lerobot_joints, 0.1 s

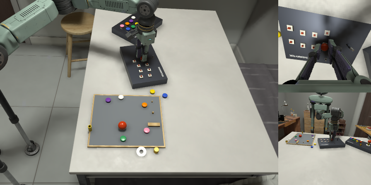R joints -50 100 85 77 81 97 134, 811 115 67, 0 0 -100, -31 95 0, 20. Torso joints 575. Camera 649 -707 789, 13 64 -76, 99 -11 7
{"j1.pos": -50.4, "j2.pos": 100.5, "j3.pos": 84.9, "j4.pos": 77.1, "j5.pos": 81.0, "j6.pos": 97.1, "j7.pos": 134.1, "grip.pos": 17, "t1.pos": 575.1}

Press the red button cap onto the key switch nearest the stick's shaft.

{"j1.pos": -50.3, "j2.pos": 100.4, "j3.pos": 84.9, "j4.pos": 77.2, "j5.pos": 81.0, "j6.pos": 97.1, "j7.pos": 134.0, "grip.pos": 9, "t1.pos": 575.0}
